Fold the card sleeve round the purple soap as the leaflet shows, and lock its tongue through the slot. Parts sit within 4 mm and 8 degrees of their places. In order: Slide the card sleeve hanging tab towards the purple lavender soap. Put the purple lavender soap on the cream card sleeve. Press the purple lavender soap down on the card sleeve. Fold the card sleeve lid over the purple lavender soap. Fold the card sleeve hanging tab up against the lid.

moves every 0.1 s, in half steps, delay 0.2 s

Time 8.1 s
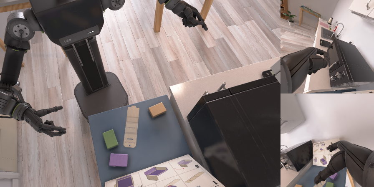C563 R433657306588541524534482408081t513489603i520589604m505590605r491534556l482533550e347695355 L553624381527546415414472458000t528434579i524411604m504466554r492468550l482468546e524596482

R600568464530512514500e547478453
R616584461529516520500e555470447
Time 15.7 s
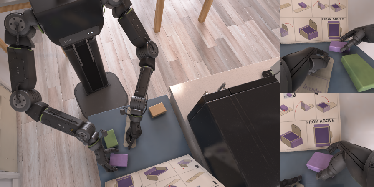C563 R476730279569572496495500400071t513498604i520581605m505581605r491533556l482533550e380684337 L487735306444577468450500587000t528434579i524411604m504466554r492468549l482468546e514694415

Rt500505500i500495500m500495500 L505506566l499500500
Rt500506500i500495500m500495500 L503504557
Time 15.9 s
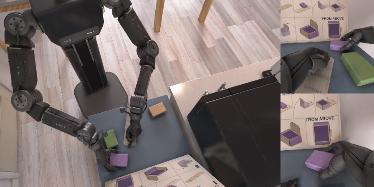C563 R476731279569572496495500400063t513502604i520578605m505578605r491533556l482533550e380684338 L488735310445577468450501587000t528434579i524411604m504466554r492468549l482468546e515696419

Rt500505500i500495500m500495500 L502504537
Rt500505500i500495500m500495500
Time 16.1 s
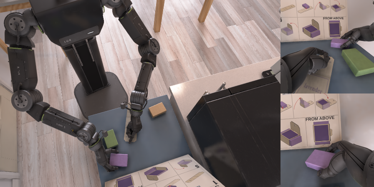C563 R476731280569572496495500400056t513505604i520574605m505574605r491533556l482533550e380685338 L488735315445577468450501587000t528434579i524411604m504466554r492468549l482468546e517697423

Rt500503500i500499500m500499500
Rt500512499i500495500m500495499r500500498l501500499
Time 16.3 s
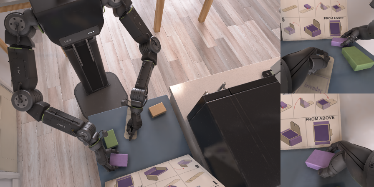C563 R476731280569572496495500400053t513507604i520573605m505573605r491533556l482533550e380685338 L488735317445577468450501587000t528434579i524411604m504466554r492468549l482468546e518697425

Rt501521498i499491500m500491499l501500498
Rt501524496i499489499m500489498r500500497
Rt501524496i499487499m500487498l501500498 Lr499501500
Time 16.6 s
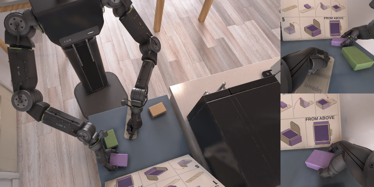C563 R476731280569572496495500400050t513509604i520572605m505572605r491533554l482533548e380685338 L488735317445577468451501587000t528434579i524411604m504466554r492468549l482468546e518697425

Rr500500498l501500498
Rr500500498l500500498
Rr500500498l500500498
Ll499500501
